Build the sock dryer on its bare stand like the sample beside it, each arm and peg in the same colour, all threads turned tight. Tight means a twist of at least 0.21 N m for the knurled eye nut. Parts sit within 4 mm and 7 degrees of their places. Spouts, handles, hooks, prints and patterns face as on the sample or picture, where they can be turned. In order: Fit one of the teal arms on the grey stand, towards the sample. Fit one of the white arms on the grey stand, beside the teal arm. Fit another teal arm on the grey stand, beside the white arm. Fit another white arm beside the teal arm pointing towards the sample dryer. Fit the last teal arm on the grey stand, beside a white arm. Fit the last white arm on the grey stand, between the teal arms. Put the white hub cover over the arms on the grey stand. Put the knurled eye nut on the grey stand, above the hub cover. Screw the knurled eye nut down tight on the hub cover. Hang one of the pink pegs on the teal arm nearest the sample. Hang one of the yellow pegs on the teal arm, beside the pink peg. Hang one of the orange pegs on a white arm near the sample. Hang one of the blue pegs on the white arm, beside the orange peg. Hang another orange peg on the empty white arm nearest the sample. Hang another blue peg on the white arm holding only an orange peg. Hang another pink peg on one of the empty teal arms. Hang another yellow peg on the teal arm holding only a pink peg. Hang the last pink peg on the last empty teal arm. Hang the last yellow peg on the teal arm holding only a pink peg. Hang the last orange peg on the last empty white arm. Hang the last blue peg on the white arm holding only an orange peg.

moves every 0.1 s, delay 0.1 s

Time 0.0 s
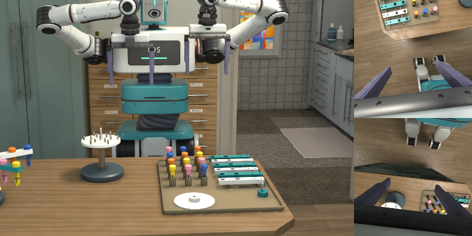C515 R459593717500600500600500503128e386538732 L526586730500600500400500497128e592533762

hold
B500500502
B501500508
B501500516
B502500523
B502500531
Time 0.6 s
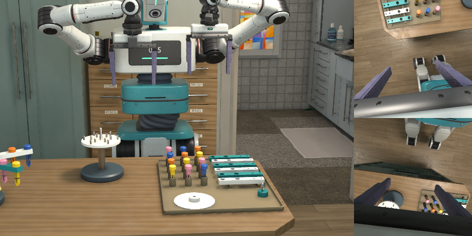C515 R462593716500600500600500506128e388538730 L528586731500600500400500494128e593533765

R501500500 B503500538
L501500500 B503500545
B504500551
B504500558
L500500501 B504501563
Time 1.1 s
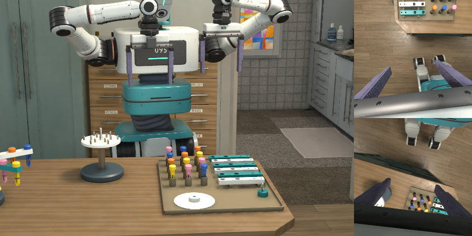C515 R477593713500600500597500523128e401538716 L541586739500600500403500477128e599533782

B505501568
B505500572
B505500575
R500500500 L500500500 B506500578
B506500581
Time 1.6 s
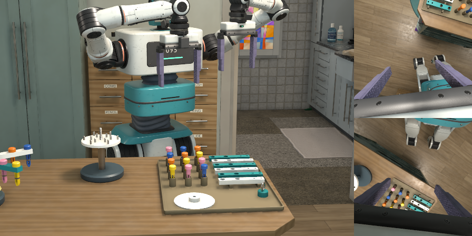C515 R503593714500600500588500548128e429538697 L557586756500600500412500452128e602533812

B506501582
B506501583
B506501583
B506500582
B506500580
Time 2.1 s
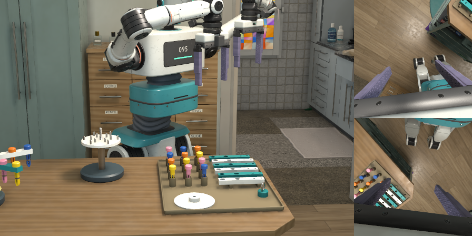C515 R532593724500600500568500573128e466538684 L571586781500600500432500427128e595533848

B505500578
B505501575
B505501571
B505500567
B505500562
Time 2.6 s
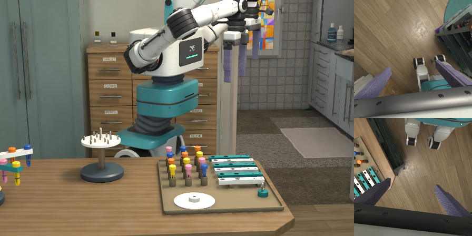C515 R554593741500600500545500589128e503538684 L575586806500600500455500411128e579533878

B504500557
B503500551
B503500544
B503500537
R500500499 L500500499 B502500530
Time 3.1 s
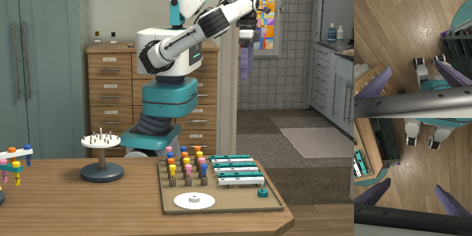C515 R566593756500600500527500596128e529538690 L573586824500600500473500404128e563533896

L500500499 B502500523
B501500515
R500500499 L500500499 B500500507
hold
hold
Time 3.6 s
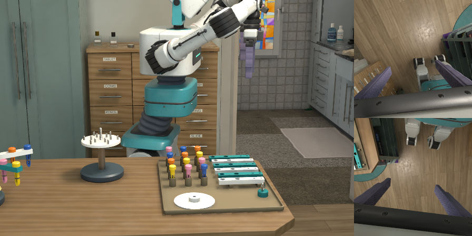C515 R569593760500600500520500598128e537538694 L572586829500600500480500402128e556533901

hold
hold
hold
R498498500501501500500
R494493501503502501500
R490486501505504501500
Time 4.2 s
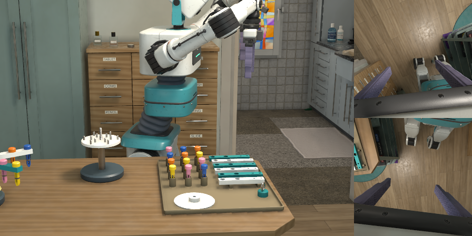C515 R568592760500600501521499598128e537538693 L572586829500600500480500402128e556533901

R485480501507506502500
R478474501509507503500e488502486
R472468500510508503500e485504483
R466463498512509504500e480503480
R460458495513509505500e476503478
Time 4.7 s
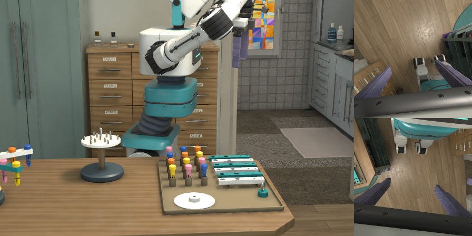C515 R557579761497599517534485593128e531538686 L572586829500600500480500402128e556533901

R453455491514509505500e472506476
R445455487514509505500e469508476
R437457484513509505500e465510475
R429462480511508505500e462511477
R423468478510508504500e461514479
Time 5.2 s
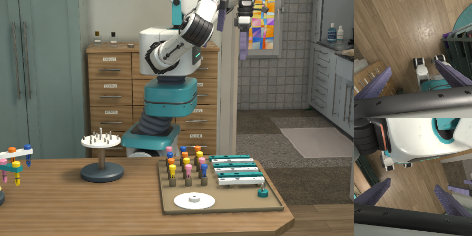C515 R528555754495591542551466579128e514542673 L572586829500600500480500402128e556533901

R419477478507507503500e462514483
R416487481503505502500e467510488
R416497484499503500500e477503494
R419506487494500498500e489490502
R423514488489497496500e503475511
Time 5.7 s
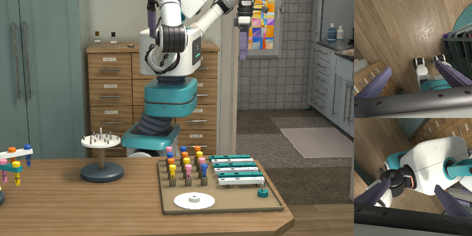C515 R484547744501587549559460570128e495547665 L572586829500600500479500402128e556533901

R428519485485493494500e513463520
R434522479484486493500e516457527
R439524471485479492500e513460528
R443525464488471493500e507468524
R447527458490465494500e502478518
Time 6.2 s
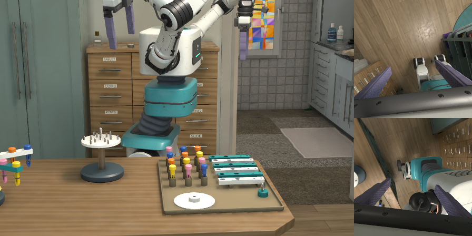C515 R448559732507596526535473590128e498529675 L572586829500600500480500402128e556533901

R451527453492461495500
R457528449493459497500
R464528447492459498500e498494505
R472528447492461498500e497496503
R478527448492464498500e497497502
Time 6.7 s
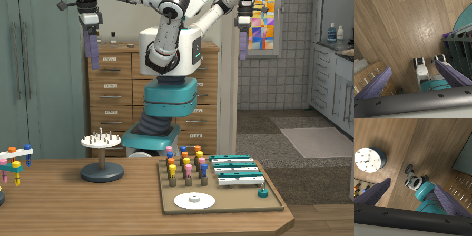C515 R425574706502599516464486592128e497522681 L572586829500600500480500402128e556533901

R485524450492467499500e498498502
R490521455493472499500e499498502
R495518461493477500500e499498502
R497514467494481500500e500498501
R499510475495486500500e499498501
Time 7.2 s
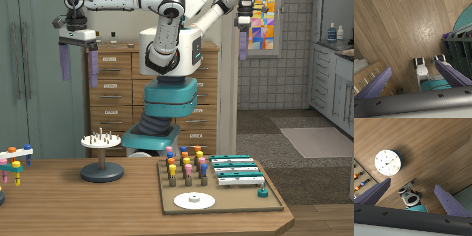C515 R419587682500600504422497563128e494521681 L572586829500600500480500402128e556533901

R500507483496491499500e499499501
R501504491498495500500
hold
hold
hold
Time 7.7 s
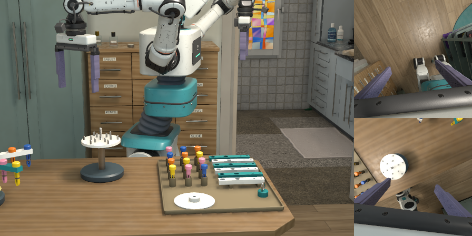C515 R419589676500600501415500553128e494521681 L572586829500600500480500402128e556533901

hold
R508503500
R516506501500499500500
R513504501e510491511
R504501500e500480520
Re494478523
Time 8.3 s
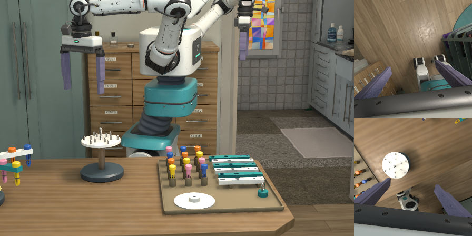C515 R424591676499600500415499552128e499520683 L572586829500600500480500402128e556533901

R500500500500500499460e493480524
R515505500499496500460e507486521
R534513502500491500460e527494517
R547518502500484500500
R553520502500477500460
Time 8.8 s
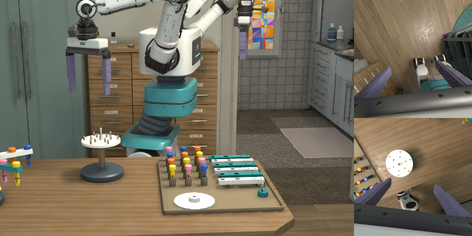C515 R430594677500600500411500546113e502511695 L572586829500600500480500402128e556533901

R554520503500473500460
R554521503500471499460
R554521503500470499460
R554521503500470499460
R554520502500470499471
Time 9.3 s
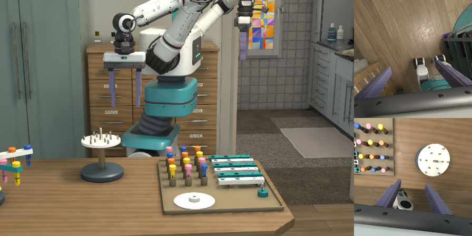C515 R460605678499600500400499498058e522511711 L572586829500600500480500402128e556533901

R554520502500471499500
R554521502500471499500
R555521502500470499500
R555521502500470498500e504500528
R555521502500471498500e501499523
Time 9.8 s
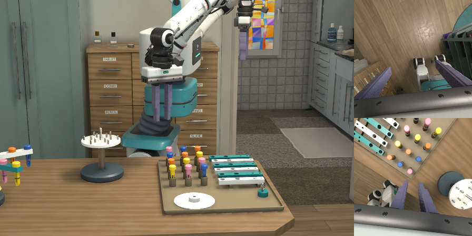C515 R489617679499600500417499444029e534515730 L572586829500600500480500402128e556533901

R555520502500471498500e504502518
R555520501500471499500e507506513
R556521501500470498500
R556521501500470498500
R555521501500471498500
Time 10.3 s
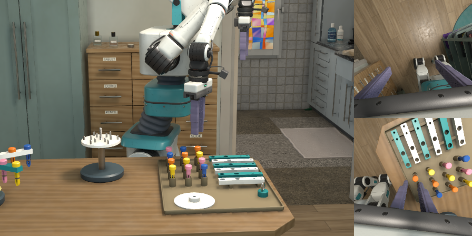C515 R518629681499600500460500408029e538518739 L572586829500600500480500402128e556533901

R556521501500473498500
R554520501500478498500
R549519501500485498500
R539515500500491498500
R527511500
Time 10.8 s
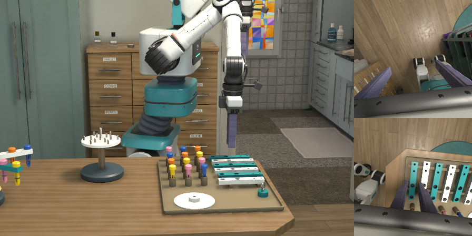C515 R546640683499600500504500400029e545526741 L572586829500600500480500402128e556533901

R514506499
R505502499500500499500
hold
hold
hold
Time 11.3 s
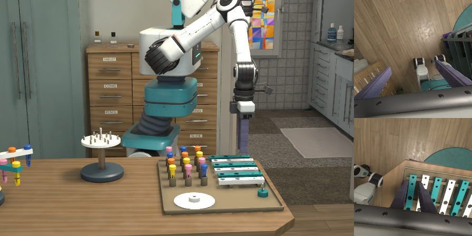C515 R554644683500600501507500400029e547529740 L572586829500600500480500402128e556533901

R499506501
R498513503500501500500
R498516503
R499515501
R500512500
